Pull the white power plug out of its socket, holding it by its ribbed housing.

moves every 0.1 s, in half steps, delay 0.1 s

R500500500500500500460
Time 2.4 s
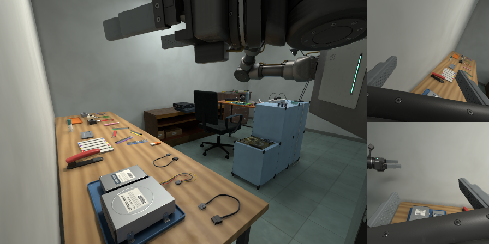C516 R531469409423507437438468572110e588495506 L483489312410507543542494590110e558519232

R493514497502500498460
R482534493502500491460
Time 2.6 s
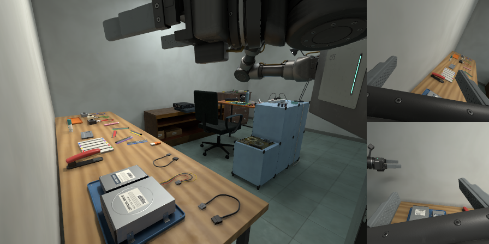C516 R531470409423507437438468572098e588495506 L483489312410507543542494590110e558519232

R469562485503502485460
R458586479505502481460
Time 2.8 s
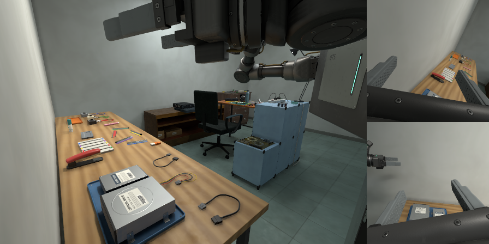C516 R528475407423512437437470572070e586497504 L483489312410507543542494590110e558519232

R453602476507502480500
R453606478507504480500
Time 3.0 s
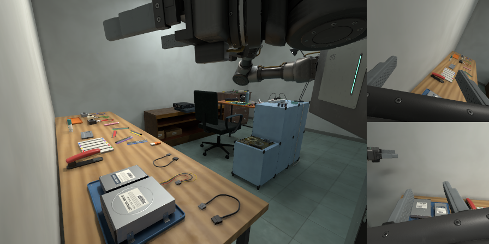C516 R523485405424518438435473571044e583503501 L483489312410507542542494591110e558519232

R457606477507504480500
R459604477507504480500
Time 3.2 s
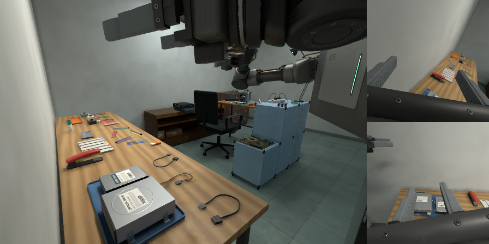C516 R519496403424525439435476572044e581508498 L483489312410507542542494591110e558519232

R459606477505504481500
R459606477505504481500
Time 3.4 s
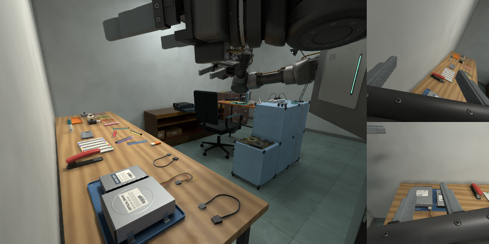C516 R515506400426531441434479572044e579514495 L483489312410507542542494591110e558519232

R461608477505504483500
R461606477505504483500
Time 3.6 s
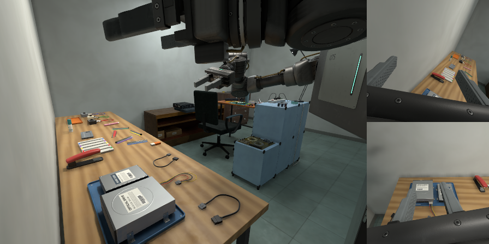C516 R510517398427536442434482573044e578520491 L483489312410507542542494591110e558519232

R463608474503504483500
R463606474503504485500
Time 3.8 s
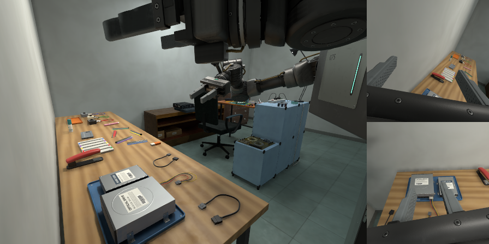C516 R507528395429541444433485573044e577526487 L483489312410507542542494591110e558519232

R465608476503504485500
R465606476503506485500
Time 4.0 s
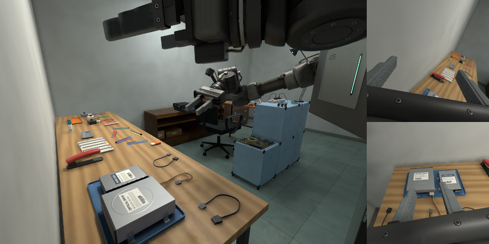C516 R503538393430546445434488574044e577531483 L483489312410507542542494591110e558519232

R465604476503506485500
R465606474503506485500
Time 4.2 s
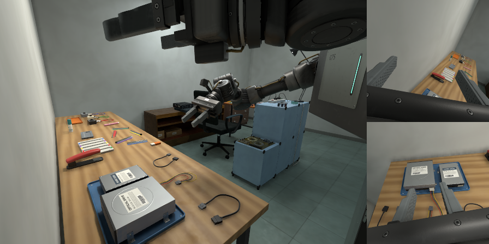C516 R500549390432550447434490575044e577536479 L483489312410507542542494591110e558519232

R465606474503506485500
R465606474504506487500
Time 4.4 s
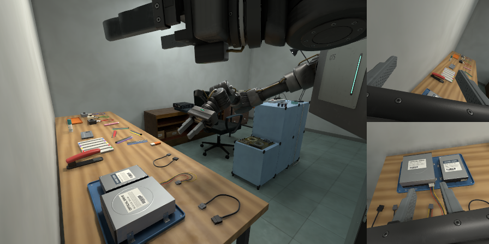C516 R496559388434554449435493576044e576540474 L483489312410507542542494591110e558519232

R465604474504506487500
R463604474502506487500
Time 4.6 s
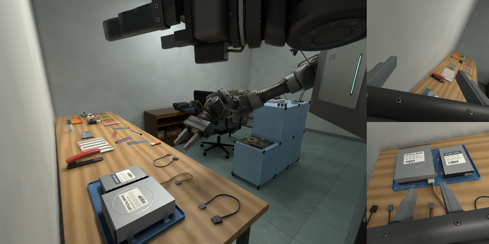C516 R492570385435558451436495577044e576543469 L483489312410507542542494591110e558519232

R465596474500506488500
R469582477500506488500
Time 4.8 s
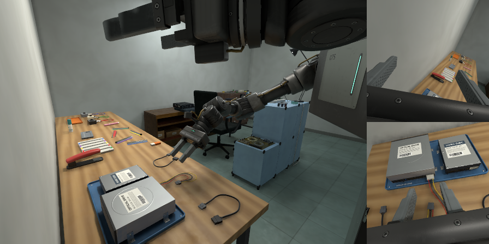C516 R489580383437561452438497578044e575545464 L483489312410507542542494591110e558519232

R476560482501506492500
R484542489501504494500
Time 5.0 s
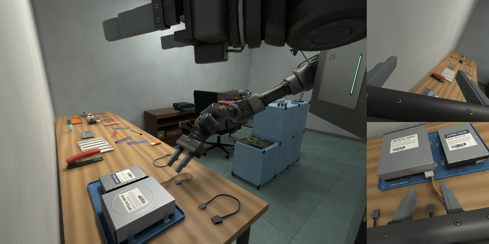C516 R486587381438563453439499579044e574546459 L483489312410507542542494591110e558519232

R491524494
R496508499
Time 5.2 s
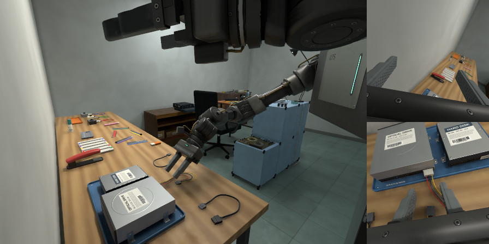C516 R485590380439564454440500580044e573547457 L483489312410507542542494591110e558519232

R500500500500502500500
R500498500
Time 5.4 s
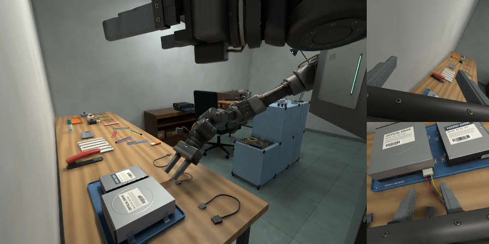C516 R485590380439564454440500580044e573547457 L483489312410507542542494590110e558519232

hold
hold
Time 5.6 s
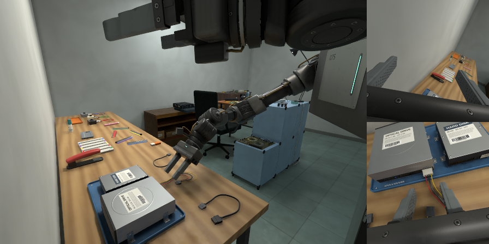C516 R485590380439564454440500580044e573547457 L483489312410507542542494590110e558519232

R498500498
R486504492
R475510484500498500500
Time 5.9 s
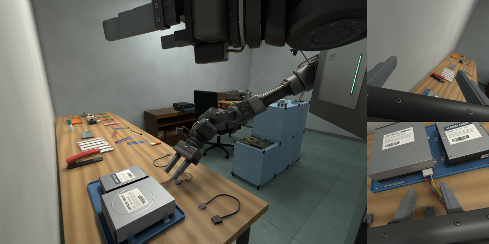C516 R485590379439564454440500580044e572546456 L483489312410507542542494590110e558519232

R463516478
R461520475500498500500 L500500500
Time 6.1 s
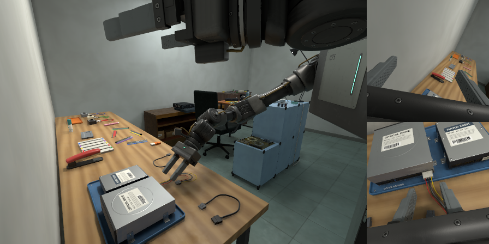C516 R482591378439564454440500580044e570545452 L483489312410507542542494591110e558519232

R465518476
R472514483
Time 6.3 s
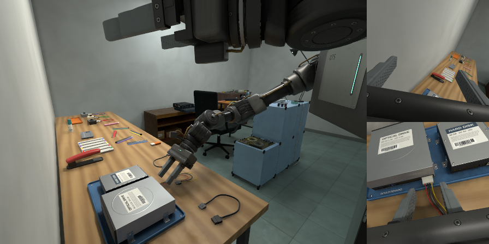C516 R478594375439564453439500579044e568544446 L483489312410507542542494591110e558519232

R484512489
R488508492
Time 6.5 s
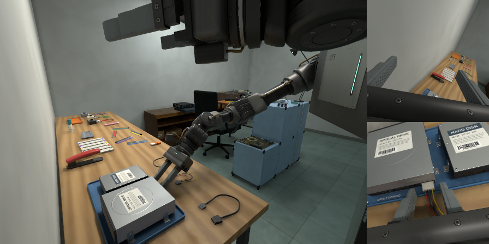C516 R475595373439564453439500579044e567543443 L483489312410507542542494591110e558519232

hold
hold
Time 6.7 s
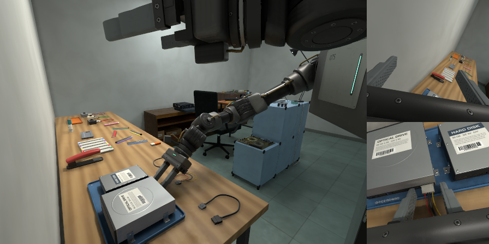C516 R474596373439564453439500579044e567542442 L483489312410507542542494590110e558519232

hold
R500500500500500500460
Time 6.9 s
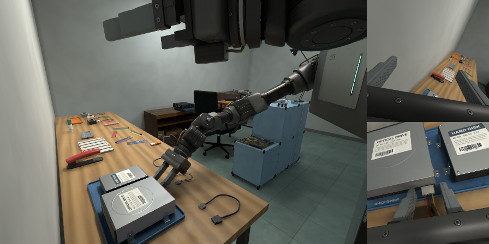C516 R474596373439564453439500579044e567542442 L483489312410507542542494590110e558519232

R500500500500500500460
R500500500500498500460
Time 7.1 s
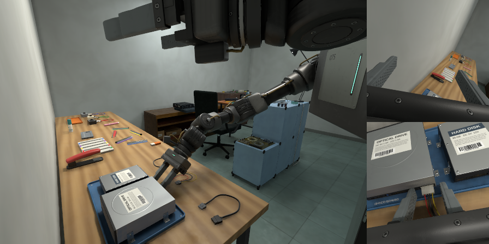C516 R474596372439564453439500579030e567542442 L483489312410507542542494590110e558519232

R500500500500500500470
hold
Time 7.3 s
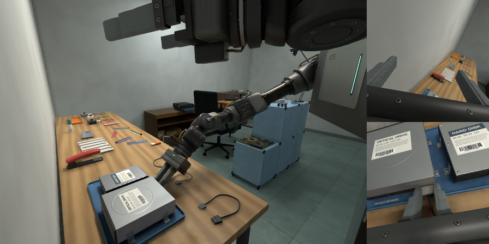C516 R474596372439564453439500579022e567542442 L483489312410507542542494590110e558519232

R500500500500500500500
R502500502
R505500503
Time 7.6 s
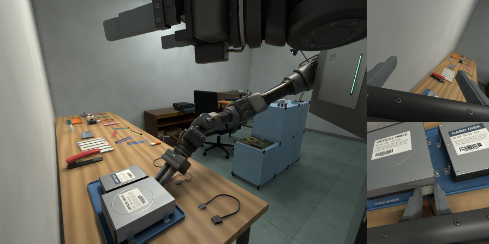C516 R474596372439564453439500579022e567542442 L483489312410507542542494590110e558519232

R509500506
R514500510
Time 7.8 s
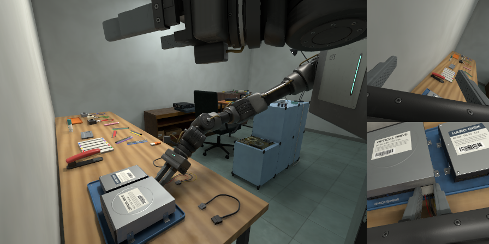C516 R474596372439564453439500579022e567543443 L483489312410507542542494590110e558519232

R519500513
R523500516
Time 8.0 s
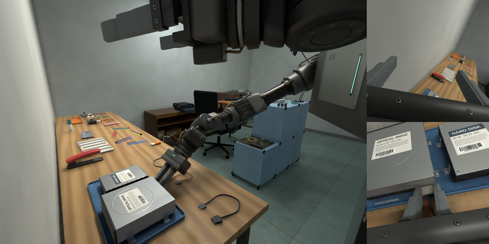C516 R474596372439563453439500579022e568543443 L482490312410507542542494591110e558519232

R528500521
R531500525
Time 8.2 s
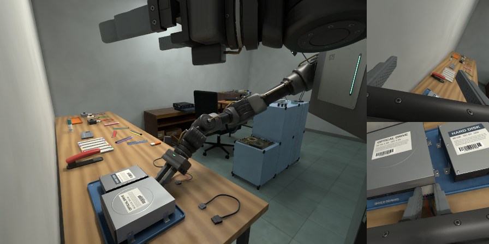C516 R475596373438563453439500579022e568544445 L482490312410507542542494590110e558519232

R533500526
R522498520503500495500
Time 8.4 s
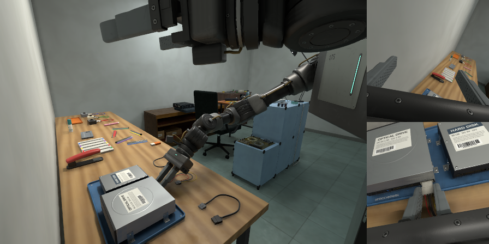C516 R478596376439564453439500579022e570545449 L483489312410507543542494590110e558519232

R516504511507500493500
R514508510510500488500
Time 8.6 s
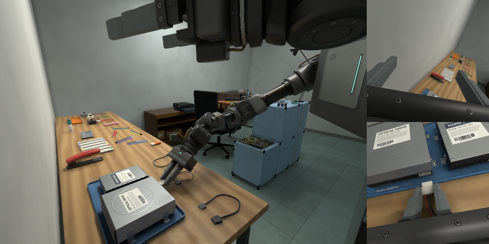C516 R480596378440565454439500579022e570545450 L483489313410507543542494590110e558519232

R516508507512498486500
R512508510510500486500
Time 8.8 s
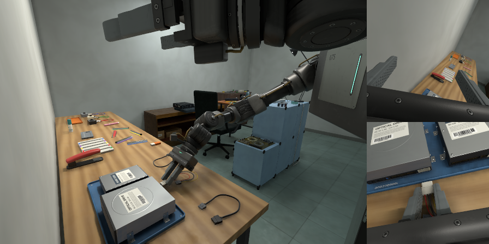C516 R482597378443569456439500579022e569543450 L483489312410507542542494591110e558519232

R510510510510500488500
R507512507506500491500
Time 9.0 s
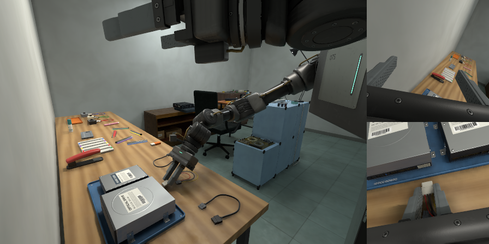C516 R483598379446573459439500579022e568542449 L483489312410507542542494591110e558519232

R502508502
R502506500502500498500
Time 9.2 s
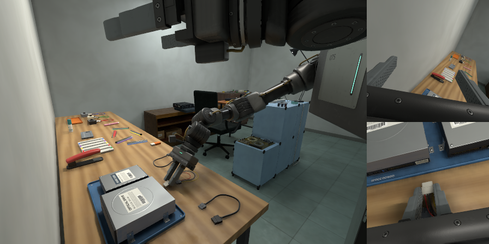C516 R483599380448576460439500579022e567541448 L483489312410507542542494591110e558519232

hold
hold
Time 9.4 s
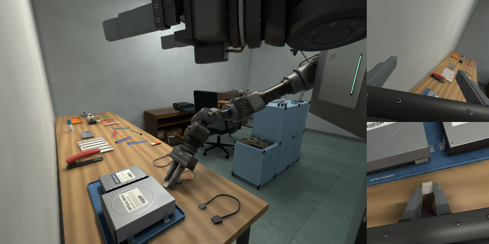C516 R483599380449576460439500579022e567541448 L483489312410507542542494590110e558519232

hold
hold
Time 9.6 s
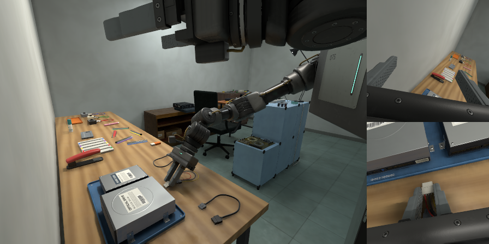C516 R484599380449576460439500579022e567541448 L483489312410507542542494590110e558519232

hold
hold
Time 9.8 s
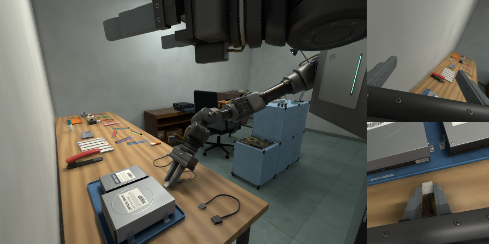C516 R484599380449576460439500579022e567541448 L483489312410507542542494590110e558519232

hold
hold
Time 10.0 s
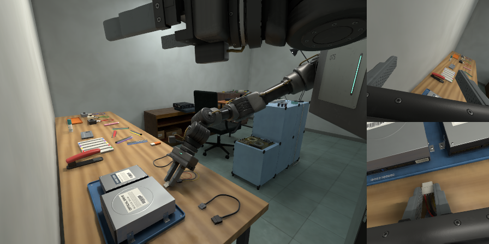C516 R484599380449576460439500579022e567541448 L483489312410507542542494590110e558519232

hold
hold
